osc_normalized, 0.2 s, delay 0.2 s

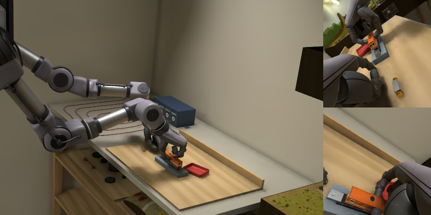R 643 -206 42, 4 0 -100, 99 -9 4, 5, tips 15 31 109, 22 59 111, 5 44 65, -12 42 58, -27 38 53. L 644 -39 2, 3 -17 -99, -28 94 -17, 0, tips 33 -78 95, 27 -114 119, 5 -40 64, -11 -37 59, -27 -36 54. Base. Camera -113 -1611 769, 42 85 -32, 91 -41 9

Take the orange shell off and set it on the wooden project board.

[-0.001, -0.002, 0.007, 0.000, 0.000, 0.000, 1.00, 0.000, 0.000, 0.000, 0.000, 0.000, 0.000, 0.000, 0.000, 0.000, 0.000, 0.000, 0.000, 0.000, 0.000, 0.000, 0.000, 0.000, 0.000, 0.000, 0.000, 0.000, 1.00, 0.000, 0.000, 0.000, 0.000, 0.010, 0.002, 0.000, 0.000, 0.000, 0.000, 0.000, 0.000, 0.000, 0.000, 0.000, 0.000, 0.000, 0.000]
